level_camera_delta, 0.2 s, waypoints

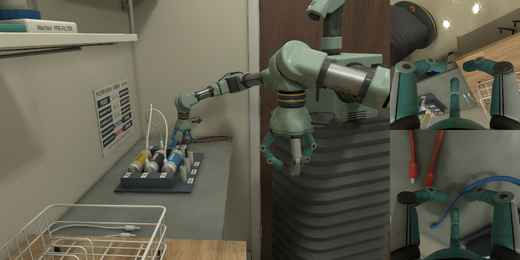R -95 525 1651, -10 97 23, -13 21 -97, 33, tips 0 -24 132, 21 12 132, -21 12 133. L 199 299 695, 0 100 1, -6 1 -100, 32, tips 0 24 133, 21 -13 132, -21 -13 133. Base. Camera 552, -2 27 96, 100 6 0

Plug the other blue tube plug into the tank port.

R500467501500500500500t500500500i500500500m500500500 L500500500t500500500i500500500m500500500 B500500500
